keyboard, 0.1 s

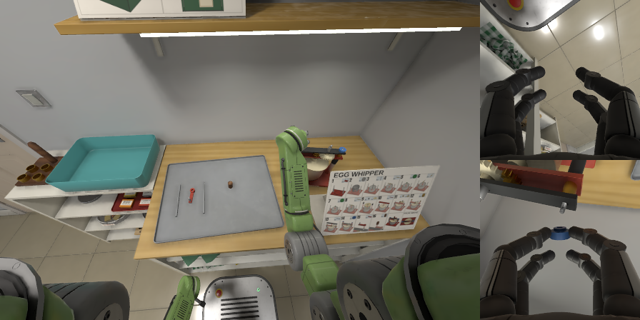R 244 506 544, 35 60 72, -93 32 19, 21, tips 18 -18 147, 18 19 147, -18 16 146, -18 -15 146. L -261 1075 4, -23 97 -11, -45 -21 -87, 40, tips 18 28 147, 18 -28 147, -18 -28 147, -18 28 147. Base. Camera 1621, 0 77 64, 100 0 0

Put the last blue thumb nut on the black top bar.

R> d1 r1 i7 e4 j1 x15 index 0 1 0 ring 0 -1 0 L> x1
